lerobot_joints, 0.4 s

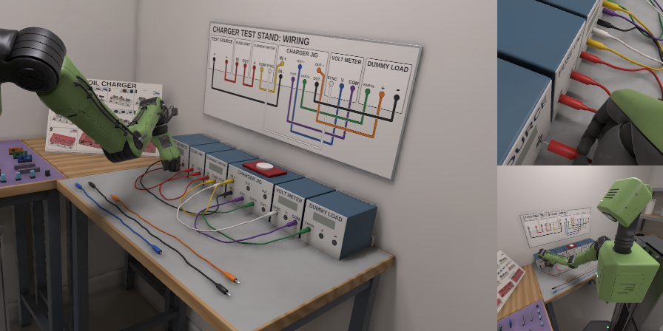R joints 37 26 66 -109 140, 555 -453 32, 42 -5 -91, -80 -48 -35, 0, tips 18 37 106, 19 53 108, 6 44 65, -10 42 58. Torso joints 729. Base. Camera -891 -445 536, 93 -18 -31, -15 -98 11
{"j1.pos": 36.6, "j2.pos": 26.1, "j3.pos": 66.5, "j4.pos": -108.9, "j5.pos": 139.7, "grip.pos": 0, "thumb_x.pos": 17.7, "thumb_y.pos": 36.7, "thumb_z.pos": 105.7, "index_x.pos": 18.9, "index_y.pos": 53.1, "index_z.pos": 107.7, "middle_x.pos": 6.2, "middle_y.pos": 44.3, "middle_z.pos": 65.2, "ring_x.pos": -10.5, "ring_y.pos": 42.1, "ring_z.pos": 57.7, "t1.pos": 728.7, "forward.pos": 0.0, "left.pos": 0.0, "turn_left.pos": 0.0}

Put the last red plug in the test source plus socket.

{"j1.pos": 37.4, "j2.pos": 26.3, "j3.pos": 64.9, "j4.pos": -108.1, "j5.pos": 139.4, "grip.pos": 0, "thumb_x.pos": 18.4, "thumb_y.pos": 40.0, "thumb_z.pos": 104.1, "index_x.pos": 19.5, "index_y.pos": 49.9, "index_z.pos": 105.5, "middle_x.pos": 6.2, "middle_y.pos": 44.4, "middle_z.pos": 65.2, "ring_x.pos": -10.5, "ring_y.pos": 42.1, "ring_z.pos": 57.8, "t1.pos": 728.7, "forward.pos": 0.0, "left.pos": 0.0, "turn_left.pos": 0.0}
